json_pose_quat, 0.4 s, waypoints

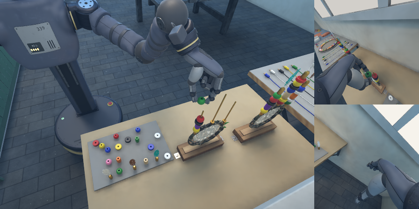R 540 -220 1035, 0 0 -100, 100 0 0, 96, tips 15 -12 123, 21 106 124, 4 106 125, -13 107 122, -28 104 102. L 689 419 1026, 29 -18 -94, -54 -84 0, 9, tips 15 -30 124, 15 -63 125, 7 -45 63, -10 -43 56, -22 -41 51. Base. Camera 907 179 1362, -57 27 -77, 41 91 2
{"right": {"position": [0.540, -0.220, 1.035], "rotation": [0.000, -0.707, -0.707, 0.000], "gripper": 0.096, "thumb": [0.015, -0.012, 0.123], "index": [0.021, 0.106, 0.124], "middle": [0.004, 0.106, 0.125], "ring": [-0.013, 0.107, 0.122], "little": [-0.028, 0.104, 0.102]}, "left": {"position": [0.689, 0.419, 1.026], "rotation": [0.047, 0.945, -0.277, 0.167], "gripper": 0.009, "thumb": [0.015, -0.030, 0.124], "index": [0.015, -0.063, 0.125], "middle": [0.007, -0.045, 0.063], "ring": [-0.010, -0.043, 0.056], "little": [-0.022, -0.041, 0.051]}, "base": [0.000, 0.000, 0.000]}

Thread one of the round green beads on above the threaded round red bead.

{"left": {"position": [0.709, 0.415, 1.019], "rotation": [0.059, 0.947, -0.274, 0.159], "gripper": 0.000, "thumb": [0.016, -0.038, 0.122], "index": [0.016, -0.055, 0.123], "middle": [0.007, -0.045, 0.062], "ring": [-0.010, -0.042, 0.057], "little": [-0.021, -0.041, 0.051]}}
